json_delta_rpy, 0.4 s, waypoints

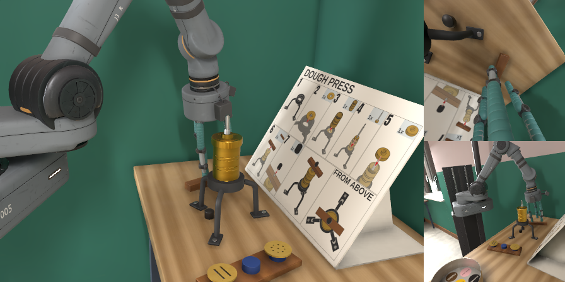R 374 407 47, 6 15 -99, -96 -27 -10, 55. Base. Camera 525 -483 438, -16 93 -34, 98 17 1

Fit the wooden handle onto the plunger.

{"arm": {"position": {"x": 0.6, "y": 2.8, "z": -32.0}, "rotation": {"roll": -8.7, "pitch": 3.9, "yaw": -0.2}}, "base": {"forward": -0.1, "left": 0.0, "turn_left": 0.0}}
